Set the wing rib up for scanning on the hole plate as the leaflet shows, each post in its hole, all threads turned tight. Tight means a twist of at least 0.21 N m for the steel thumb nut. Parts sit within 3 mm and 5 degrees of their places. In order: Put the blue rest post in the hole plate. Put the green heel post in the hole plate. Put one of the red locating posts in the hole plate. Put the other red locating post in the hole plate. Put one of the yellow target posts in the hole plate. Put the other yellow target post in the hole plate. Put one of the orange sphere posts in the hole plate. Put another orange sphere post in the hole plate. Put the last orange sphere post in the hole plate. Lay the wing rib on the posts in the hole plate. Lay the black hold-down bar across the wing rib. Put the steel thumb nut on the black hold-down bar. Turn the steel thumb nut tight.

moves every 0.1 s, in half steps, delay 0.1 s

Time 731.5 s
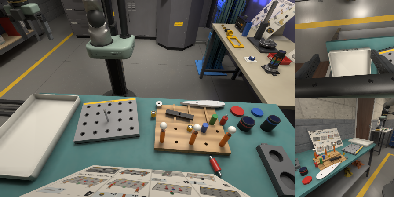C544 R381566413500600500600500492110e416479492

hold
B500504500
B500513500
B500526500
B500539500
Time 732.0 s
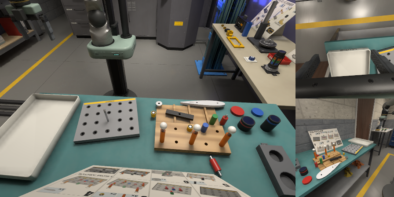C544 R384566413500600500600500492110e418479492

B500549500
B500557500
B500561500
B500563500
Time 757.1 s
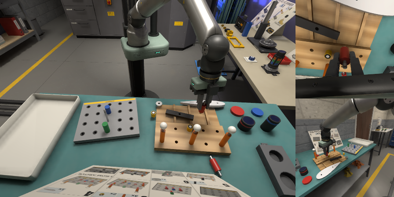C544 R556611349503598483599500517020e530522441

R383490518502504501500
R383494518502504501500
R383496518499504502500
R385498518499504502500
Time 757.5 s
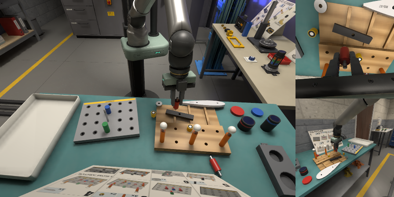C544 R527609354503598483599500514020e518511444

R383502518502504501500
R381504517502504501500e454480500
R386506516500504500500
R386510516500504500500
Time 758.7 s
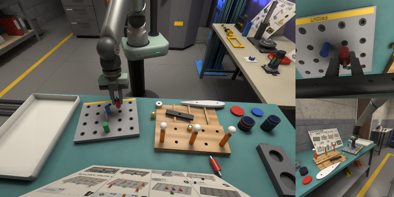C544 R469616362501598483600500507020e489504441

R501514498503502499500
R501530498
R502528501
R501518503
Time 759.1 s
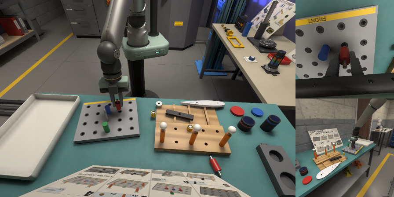C544 R469620362501599484600500507020e489506440

R500514500
R501516498
R500514500
R500514500
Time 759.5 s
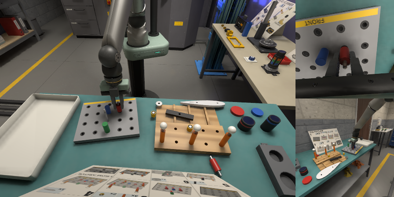C544 R469623362501599484600500506020e489508438

R500510500
hold
hold
R500502500500498500514
hold
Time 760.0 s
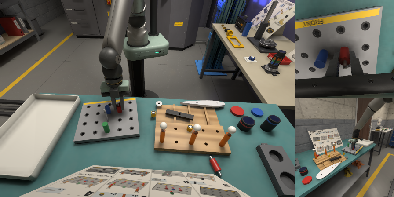C544 R469625362501599484600500506020e489508437

R500500500500500500500
hold
R500500500
hold
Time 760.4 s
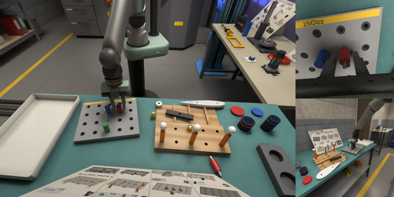C544 R469625362501599484600500507034e489508437

hold
hold
R500476500500500500504
R503450499
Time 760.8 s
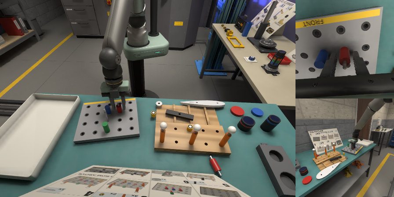C544 R469625362501599484600500507034e489508437

R513424493498500499500
R529412482496500499500
R556416469494498500500
R579432456492498499500e543490518
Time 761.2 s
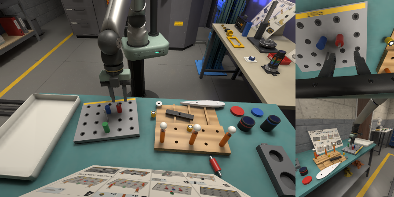C544 R473608359502598481600500507038e491502443

R592446447490498499500
R597456445488498498500
R598464443487498500500
R600470443487498500500
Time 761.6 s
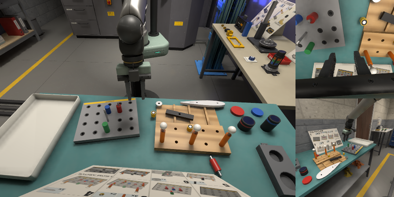C544 R494596348503596473600500509038e500502446

R604474443486498498500
R605478441486496498500
R605482441486496498500
R605486441486498498500
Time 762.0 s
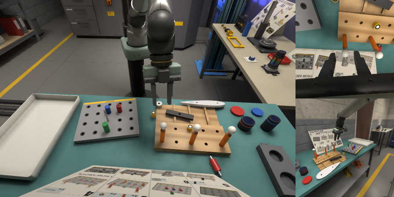C544 R517591335504593464599500511038e509507443

R602492442486498498500
R595502446486498498500
R574518458490498499500
R551534472492498499500
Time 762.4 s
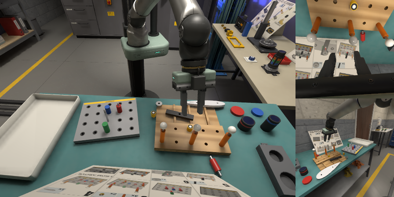C544 R538590324506589456599500512038e518518438

R524558484
R506574495
R498572499
R500552500
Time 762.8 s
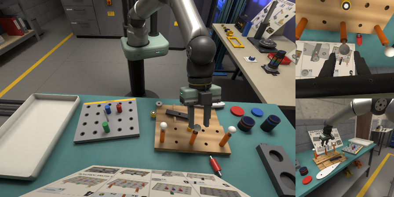C544 R543603321506588454599500513038e522526434

R500528500
hold
hold
hold
R497518501
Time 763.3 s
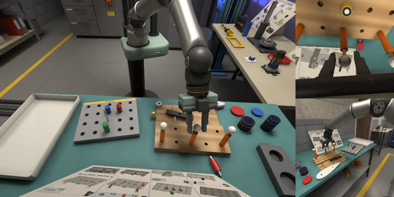C544 R543608321506588453599500513038e522529433

R497536501
R499540502
R500534500
R500526500
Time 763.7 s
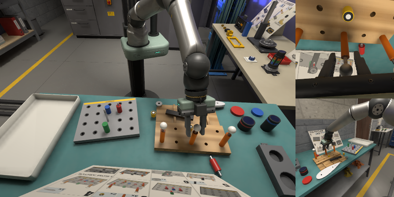C544 R543613321506588453599500513038e523531432

R500516500
R502508501
hold
hold
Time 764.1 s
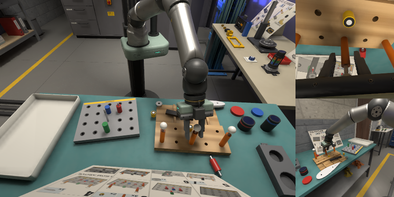C544 R543618321506588453599500513038e523533431

hold
R500500500500500500462
hold
hold
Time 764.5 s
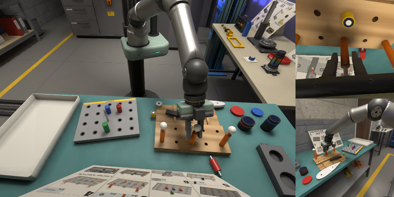C544 R543618321506588453599500513017e523533431

hold
R500498500
R500488500
R500474500e506490508
R497458501
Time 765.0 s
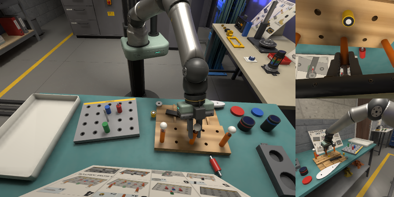C544 R543617321506588454599500513017e523532431

R494446505
R474440517500498500500
R452444533500496500500
R429466547502496501500
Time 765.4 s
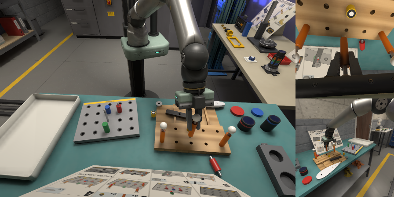C544 R540607323507588453599500514017e522525434

R415492555502496501500
R419514552500494500500
R429524547
R450530532502498501500
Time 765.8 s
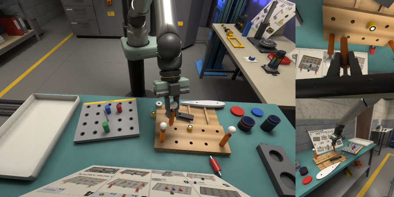C544 R521604335509588453598500518017e511510441

R473528519501498503500
R489518507
R497506503500500500500
hold
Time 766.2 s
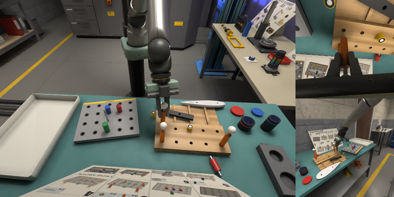C544 R516609338508588454598501519017e507508441

hold
R501518498
R501532498
R501530498
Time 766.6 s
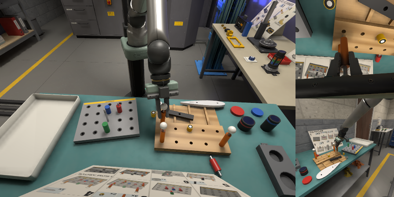C544 R516612338508588454598500519017e507509440

R500518500
R500514500
R500516500
R500516500
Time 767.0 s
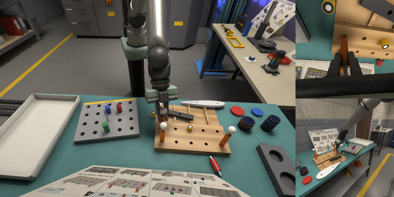C544 R516616338508588454598500519017e506511438

R500514500
R500508500
hold
hold
R500502500500500500521
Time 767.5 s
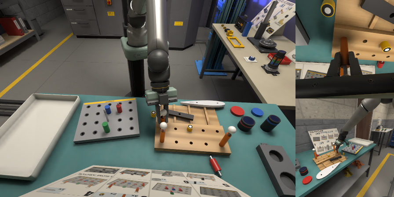C544 R516618338509588454598500519017e506512437

hold
hold
hold
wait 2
R500476500
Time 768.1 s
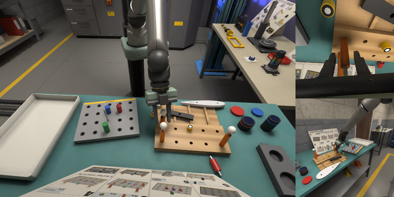C544 R516619338509588454598500519038e506512437

R500446500
R500414500
R505394497
R526388491500496500500
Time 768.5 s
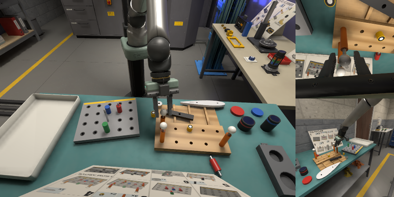C544 R516605338509588454598500519038e506508441

R550396482500492500500
R576416472500490500500
R598440464500488500500
R609464459500486500500
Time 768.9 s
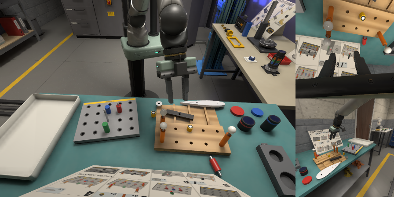C544 R529584334511588454597500525038e509504446

R614480458501486498500
R616500459501486498500
R614520458498486499500
R603548461498486499500
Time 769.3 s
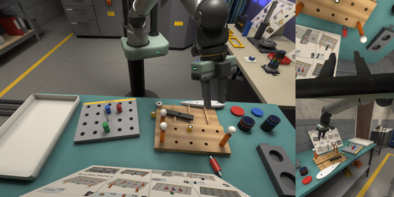C544 R554581325516589457594500535038e518517438

R587572469498488499500
R559592479498492499500
R531596489
R510580495
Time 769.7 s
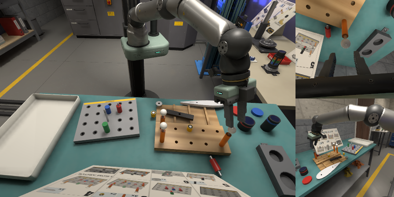C544 R570598319519588457591500542038e525540429

R503558499
R500528500
R500510500
hold
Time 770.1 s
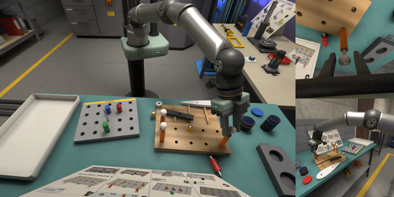C544 R571609319520588457591500542038e526544427

hold
R498518499
R498534499502498501500
R498540499
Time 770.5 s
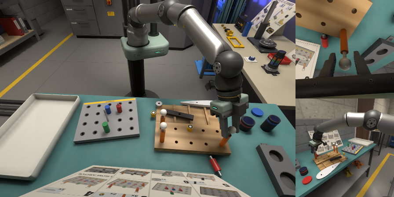C544 R571611319520588457591500542038e526545427

R500532500
R502524501
R500516500
R500508500
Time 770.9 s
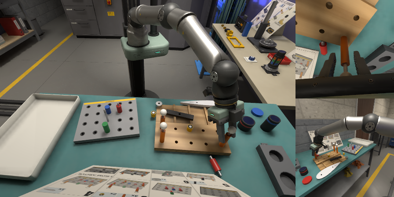C544 R571618319520589458590500543038e526549426

R500502500
hold
hold
R500500500500500500462
hold
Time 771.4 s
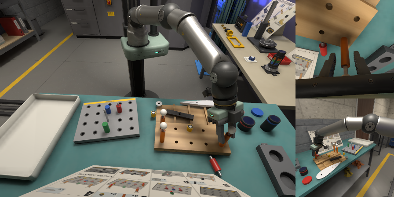C544 R571618319520589458590500543038e526549426

hold
hold
R500494500
R500482500
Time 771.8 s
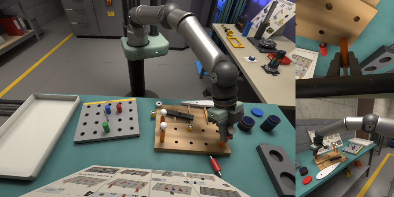C544 R571618319520589458590500543017e526549426

R500464500
R497448501
R483438507500506500500e501452517
R457430518500512500500e497418530
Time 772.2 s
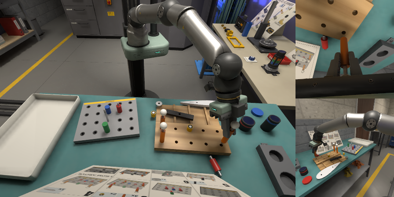C544 R570610319520588458591500542017e526546427

R432440531500516500500e489398543
R410464541500522500500
R401490546502524501500
R399506548502524501500
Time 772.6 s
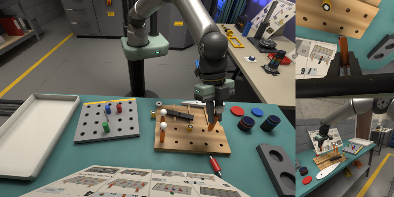C544 R554599326514588455596500529017e524525435

R402522544502524501500
R414534540500522500500
R433538531499516502500
R457536518502510501500
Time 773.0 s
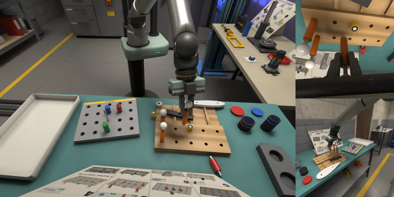C544 R534605335506588453599499512017e519513442

R481526509502506501500
R492514504
hold
R500500500
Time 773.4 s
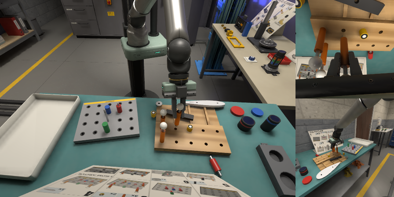C544 R530609337504589454600500509017e519512442

hold
R502508501
R503524499
R501530498
R500522500
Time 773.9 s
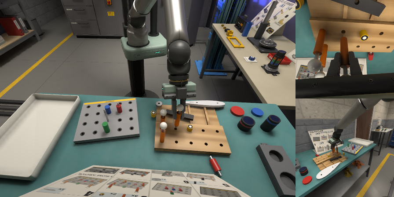C544 R530612337504589454600500509017e519514441

R499516502
R500516500
R500516500
R500514500
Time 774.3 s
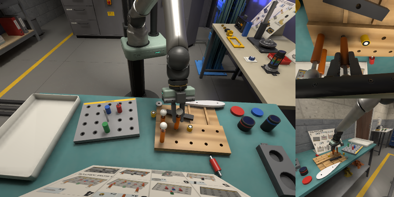C544 R530616337504589454600500509017e519516440

R500510500
hold
hold
R500502500500500500521
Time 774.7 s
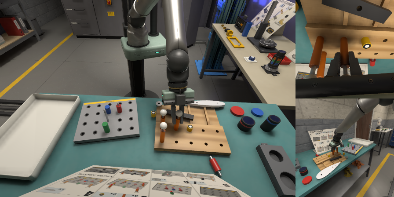C544 R530618337504589454600500509017e519517439

hold
hold
hold
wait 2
R500476500
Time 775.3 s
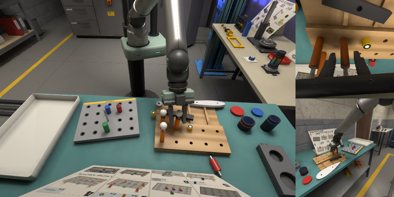C544 R530619337504589454600500509038e519517439

R500446500
R500412500
R501394498
R510394488497498501500
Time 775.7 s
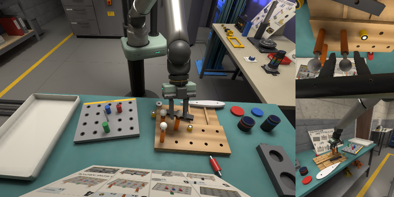C544 R530608337504588454600500509038e518512443

R521410473494496500500
R544454449488494498500
R558500430484490499500
R567542421482488498500
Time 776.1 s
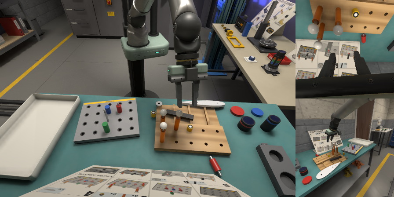C544 R535589331506586449599500512038e518509445

R565564422480490496500
R562582425480490496500
R560590431480490496500
R551590439482490496500
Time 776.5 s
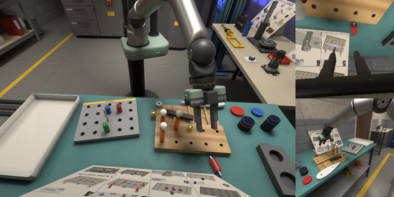C544 R549602314512578439598500520038e523527434

R544586449487492496500
R528572465490496497500
R517554480492496498500
R509528490
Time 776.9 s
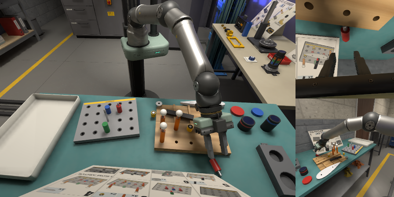C544 R559619304517572433597500525038e525548426

hold
R500500500
hold
R498504499
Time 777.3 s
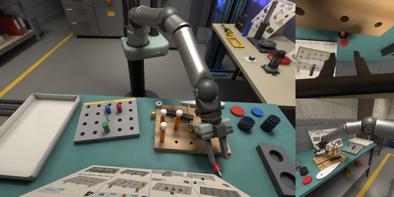C544 R560623302518571432597500526038e525552424

R500518500500502500500
R501536498500504500500
R501542498
R500534500500502500500
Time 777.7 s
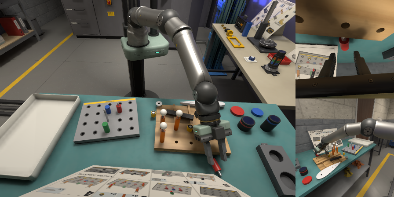C544 R560627302517571431597500525038e525555424

R500524500
R502516501
R500510500
hold
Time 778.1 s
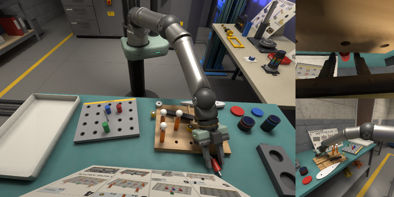C544 R560633302517571431597500524038e526559424

hold
hold
R500498500500500500462
hold
R502500501
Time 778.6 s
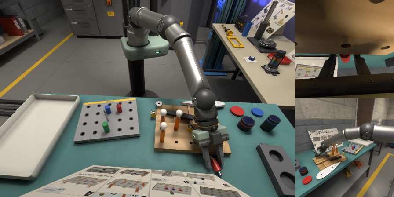C544 R560633302517571431597500524038e526560424

hold
hold
hold
hold
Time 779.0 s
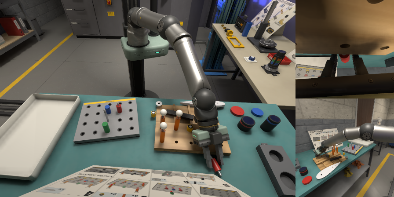C544 R560633302517571431597500524021e526560424

hold
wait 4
R500480500
R499456502
R497424503500502500500
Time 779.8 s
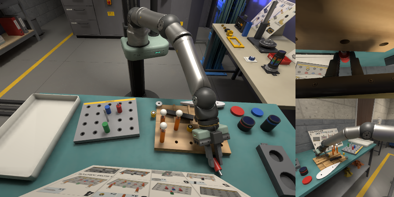C544 R560630302517571431597500524020e526559424

R491404503502506501500
R468394515502516501500
R441400527500530500500e531412548
R416416539500542500500
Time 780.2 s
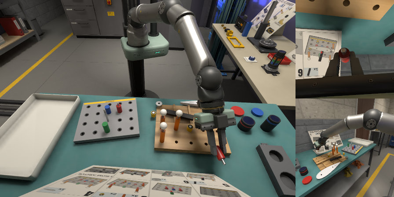C544 R555610304511571430599500515020e527544428

R399436546501552503500
R388454550501558503500
R384466555500560500500
R379478558500562500500
